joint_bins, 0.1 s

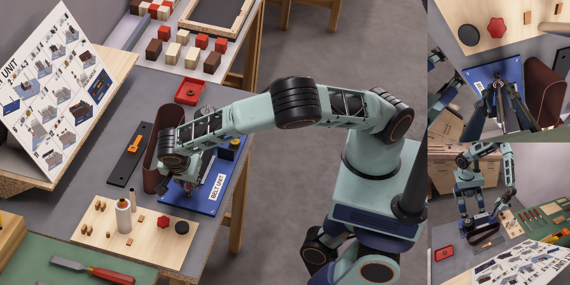R joints -58 54 -42 101 14 47 105, 479 110 57, 0 -43 -90, 100 1 0, 27. Torso joints 404. Base. Camera 96 1234 1400, 19 -68 -71, -95 -30 3

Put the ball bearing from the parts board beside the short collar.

129 131 129 127 129 126 128 29 128 128 128 128
